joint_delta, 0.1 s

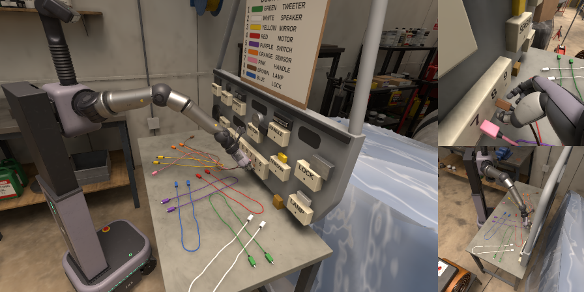R joints 119 48 -21 58 -51 -14 130, 471 -679 110, 67 -13 -73, -45 -85 -26, 17, tips 12 19 104, 13 60 105, 5 36 62, -8 34 55. Torso joints 809. Base. Camera -294 -1093 673, 69 54 -48, 63 -77 3

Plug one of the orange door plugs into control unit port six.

R499500501499500500501497t501503500i500498500m500500499r500500499 B500500500
